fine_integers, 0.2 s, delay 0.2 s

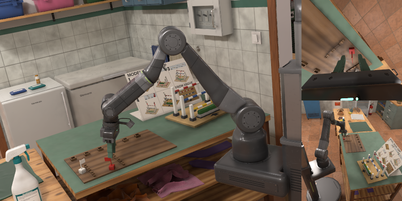R 544 329 87, 15 8 -98, -51 86 -1, 38. Base. Camera -603 1297 763, 64 -71 -30, -77 -62 -16
54377,32868,8733,-7892,28633,615,3847,0,0,0

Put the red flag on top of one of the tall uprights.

55233,33333,3336,-7771,28687,587,3847,-21,-7,-1
